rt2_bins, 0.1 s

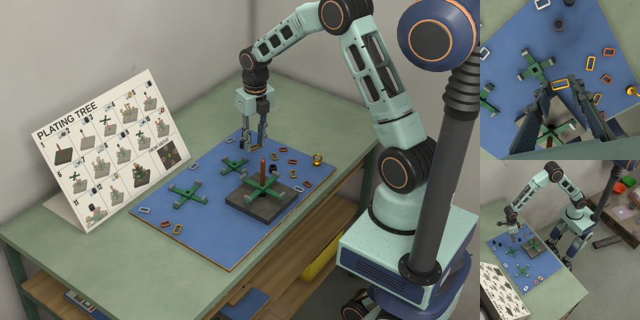R 534 -111 103, 1 -1 -100, -35 -94 1, 33. Base. Camera -315 1052 1156, 48 -62 -61, -79 -61 0

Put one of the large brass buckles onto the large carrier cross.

0 122 144 131 128 128 143 204 128 128 128
